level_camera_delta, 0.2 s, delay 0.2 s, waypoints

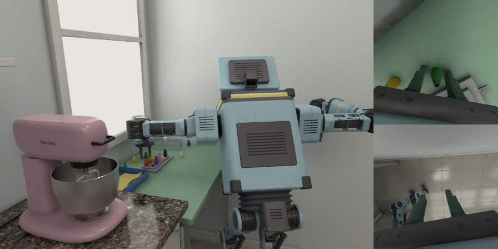R 745 493 1540, 0 100 0, 98 0 -19, 42. L -276 596 1615, 1 100 0, 91 -1 41, 42. Base. Camera 609, -1 24 97, 100 3 0

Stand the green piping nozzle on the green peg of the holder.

R500500500500500500500 L500500500500500500492 B499500500
